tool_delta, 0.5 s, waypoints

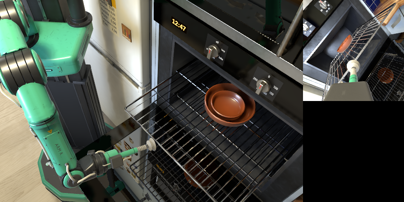R 6 803 422, 86 23 46, 19 69 -70, 40. Camera 800, 0 80 60, 100 0 0

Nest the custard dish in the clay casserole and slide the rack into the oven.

R500488542
